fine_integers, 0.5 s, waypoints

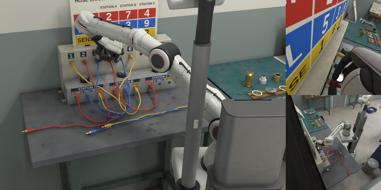R 632 464 171, 29 14 -95, 29 -95 -5, 6, tips 24 48 154, 27 88 157, 9 63 92, -14 60 81, -32 58 74. Base. Camera -1064 387 926, 87 -5 -49, -5 -100 2
63199,46425,17056,-29721,-4351,-4784,594,2439,4807,15385,2659,8788,15672,926,6274,9160,-1417,5996,8143,-3161,5818,7392,0,0,0

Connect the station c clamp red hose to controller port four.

61239,45366,16630,-29666,-4380,-5237,714,2404,4628,15434,2561,8769,15669,925,6230,9923,-1416,5689,8641,-3066,5725,7578,12,14,2
